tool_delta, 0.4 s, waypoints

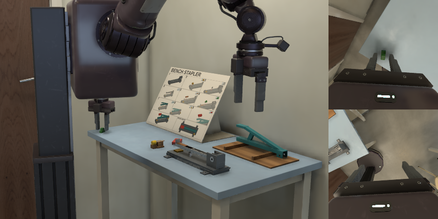R 215 215 1112, 0 100 0, 26 0 -96, 110. L -276 482 1905, 0 100 0, 92 0 -38, 34. Base. Camera 506, 0 21 98, 100 0 0

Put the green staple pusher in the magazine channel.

R500500500500500500500 L500500500500500500466 B500500500
